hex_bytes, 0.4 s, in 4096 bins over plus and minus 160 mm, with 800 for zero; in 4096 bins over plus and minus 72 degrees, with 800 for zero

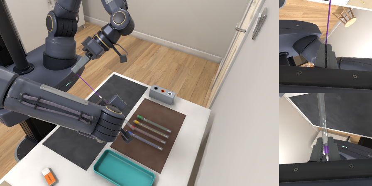R -75 512 449, -10 60 79, -68 54 -49, 11. L -193 410 522, -69 61 -38, 0 -53 -85, 1. Camera 651, 5 70 71, 100 -6 0

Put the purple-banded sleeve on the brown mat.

800800800800800800FFF8B881D7FA7FD7FF7F6FFB
